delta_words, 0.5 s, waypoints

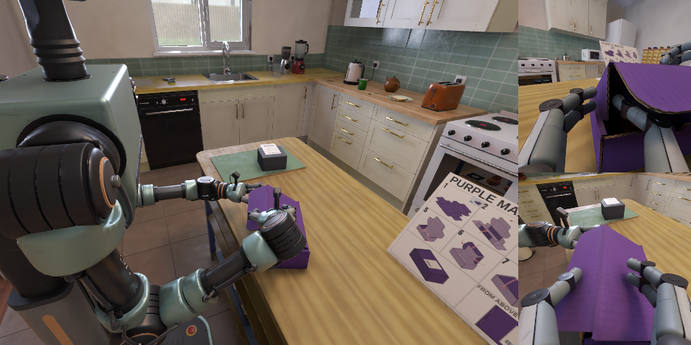R 47 471 555, -4 48 87, 100 -1 5, 64, tips 0 -42 146, 12 39 147, -12 39 146. L 45 523 697, 97 -4 -24, -24 -1 -97, 22, tips 0 20 146, 12 -19 147, -12 -19 147. Base. Camera 1473, 1 52 85, 100 -3 0

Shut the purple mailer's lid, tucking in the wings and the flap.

R right 0 tipaway 0 close 1t500501499i500500500m500501500 L left 30 up 5 away 8 cw 9 open 2t500501500i500499500m500500499 B500500500
